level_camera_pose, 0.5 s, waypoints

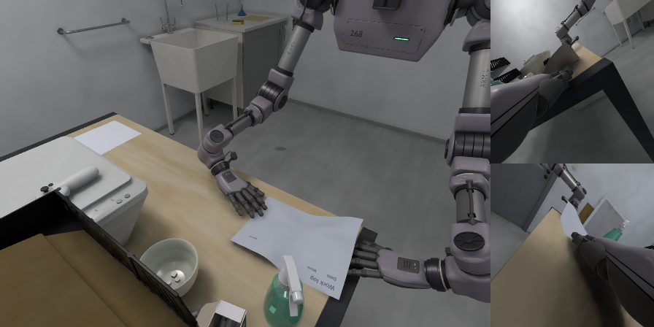R -7 645 606, 23 93 -30, 58 -38 -72, 29, tips 55 104 74, 30 142 98, 5 153 103, -20 144 99, -44 123 85. L 316 634 361, -27 95 15, 84 31 -45, 30, tips 55 -104 74, 30 -143 97, 5 -154 102, -20 -145 97, -44 -122 85. Base. Camera 1347, 0 61 80, 100 1 0
R498661401523593470558462428029t500500500i500500500m500500500r500500500l500500500 L579658340473595515584531455030t500500500i500500500m500500500r500500500l500500500 B500500500

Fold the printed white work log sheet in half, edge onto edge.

R503664401520594474558467426014i499495506m500493508r500498503l500501499 L579658340473595515584531455029i499501500m500501501r500499499
